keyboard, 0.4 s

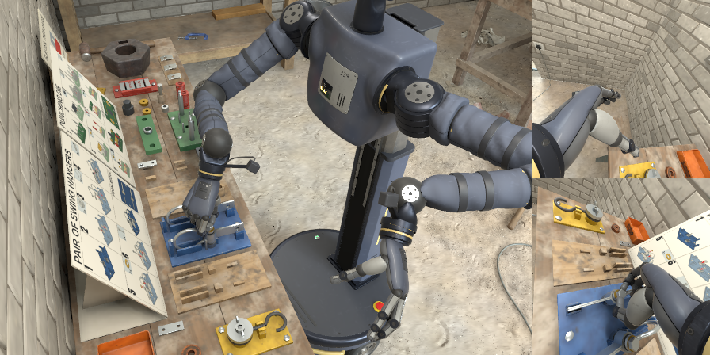R -115 964 820, 1 100 0, -35 1 -94, 4, tips 18 33 106, 18 59 108, 6 45 63, -10 41 57, -22 41 52. L 182 778 489, -73 61 -31, -49 -15 86, 96, tips 15 12 123, 21 -106 124, 4 -106 125, -13 -107 122, -28 -104 102. Base. Camera 1025, 2 69 72, 100 -3 0

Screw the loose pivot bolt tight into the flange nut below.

R> r1 w1 e15 x4 ring -1 1 -1 little 0 0 -1
